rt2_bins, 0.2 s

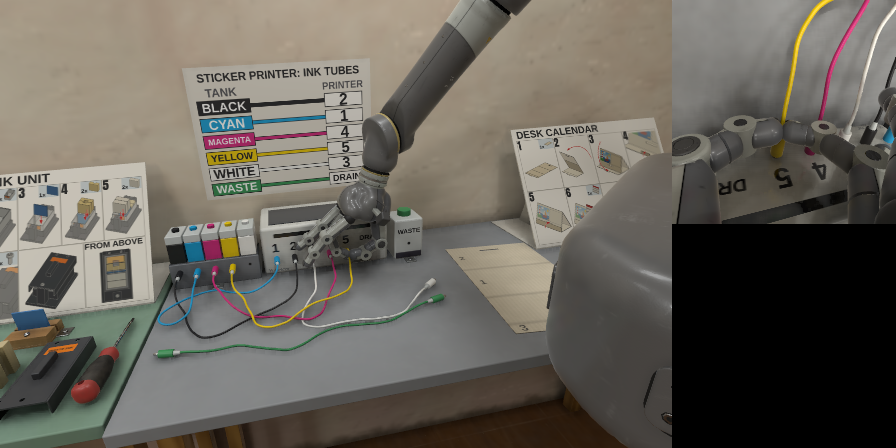R 635 -188 40, 24 21 -95, 47 83 30, 0, tips 0 -13 159, 30 95 176, 0 8 161, -30 105 172. Base. Camera 122 332 405, 67 -64 -36, -71 -71 -6

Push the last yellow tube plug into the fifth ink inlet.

0 126 129 129 128 128 128 254 128 128 128 128 128 128 128 128 128 128 128 128 128 128 128
